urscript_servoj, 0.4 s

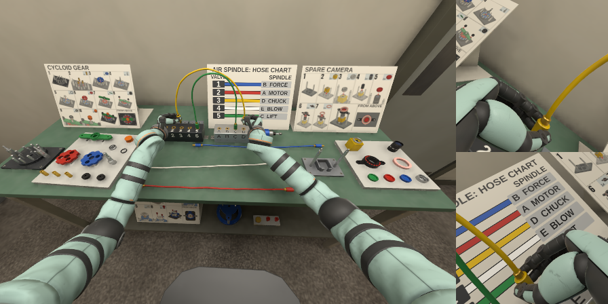R joints 52 17 -36 78 -3 -59 157, 704 -44 119, 73 63 -28, 65 -76 -3, 11, tips 11 26 104, 18 49 106, 3 50 105. L joints 36 24 -3 85 16 -39 109, 702 257 120, 75 -61 -25, -63 -77 -2, 11, tips 13 -26 104, 17 -50 106, 4 -50 105. Torso joints 241. Base. Camera 145 5 515, 67 3 -74, 5 -100 -1
servoj([0.9163, 0.3026, -0.6251, 1.3612, -0.0574, -1.0247, 2.7373]) # right
rq_move(221) # right
set_thumb([0.011, 0.026, 0.104]) # right
set_index([0.018, 0.049, 0.106]) # right
set_middle([0.003, 0.050, 0.105]) # right
servoj([0.6221, 0.4105, -0.0602, 1.4833, 0.2821, -0.6721, 1.8957]) # left
rq_move(221) # left
set_thumb([0.013, -0.026, 0.104]) # left
set_index([0.017, -0.050, 0.106]) # left
set_middle([0.004, -0.050, 0.105]) # left
set_torso([0.241])
set_base([0.000, 0.000, 0.0000])

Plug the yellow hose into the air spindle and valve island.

servoj([0.9186, 0.3024, -0.6237, 1.3621, -0.0472, -1.0306, 2.7319]) # right
rq_move(255) # right
set_thumb([0.014, 0.039, 0.100]) # right
set_index([0.017, 0.039, 0.103]) # right
set_middle([0.004, 0.045, 0.104]) # right
servoj([0.6231, 0.4105, -0.0604, 1.4810, 0.2818, -0.6708, 1.8951]) # left
rq_move(255) # left
set_thumb([0.015, -0.038, 0.100]) # left
set_index([0.017, -0.040, 0.103]) # left
set_middle([0.004, -0.046, 0.104]) # left
set_base([0.000, 0.000, -0.0004])
